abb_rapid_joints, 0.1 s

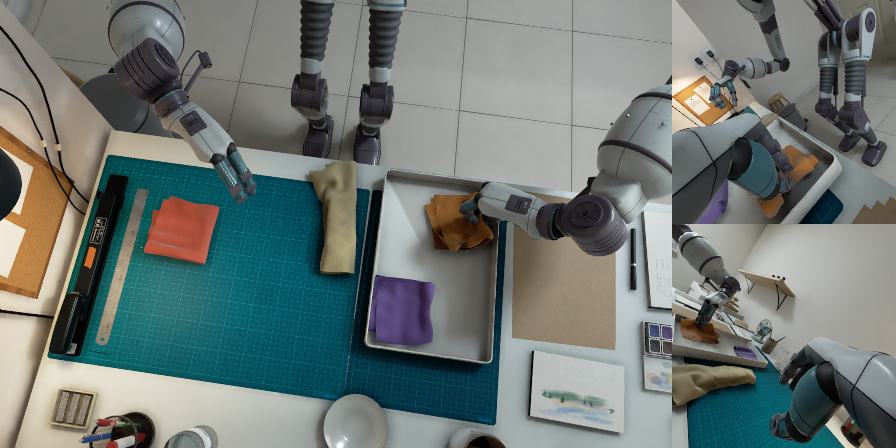R joints 14 32 -1 133 59 -52 -23, 542 -151 143, 36 35 -87, 62 61 50, 50, tips 21 23 153, 30 93 155, 6 93 155. L joints 63 71 -60 102 119 -71 -94, 511 341 53, -5 -15 -99, 31 94 -15, 0, tips 21 -46 154, 29 -66 156, 6 -64 155. Torso joints 467. Base. Camera 871 78 1038, -29 -3 -96, -14 99 1
T_ROB_R: MoveAbsJ [13.6,32.0,-0.7,133.3,58.8,-52.2,-23.3], vmax, fine, tool0;
T_ROB_R: g_MoveTo 50.2;
T_ROB_R: Set_thumb [20.9,22.7,153.3];
T_ROB_R: Set_index [30.1,93.2,154.9];
T_ROB_R: Set_middle [5.6,93.3,154.8];
T_ROB_L: MoveAbsJ [63.1,70.9,-60.2,102.0,118.7,-71.0,-93.6], vmax, fine, tool0;
T_ROB_L: g_MoveTo 0.0;
T_ROB_L: Set_thumb [21.3,-46.5,153.7];
T_ROB_L: Set_index [28.9,-65.5,155.5];
T_ROB_L: Set_middle [5.9,-64.4,154.6];
Set_torso [466.6];
Set_base [0.0,0.0,0.0];

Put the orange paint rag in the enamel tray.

T_ROB_R: g_MoveTo 50.3;
T_ROB_R: Set_thumb [21.1,22.2,153.3];
T_ROB_R: Set_index [30.2,93.2,154.8];
T_ROB_R: Set_middle [5.7,93.3,154.9];
T_ROB_L: MoveAbsJ [63.1,70.9,-60.8,103.4,115.9,-69.1,-91.0], vmax, fine, tool0;
T_ROB_L: Set_thumb [23.5,-66.1,146.8];
T_ROB_L: Set_index [28.8,-50.6,149.7];
T_ROB_L: Set_middle [6.4,-59.1,152.0];
Set_base [0.1,0.0,0.0];
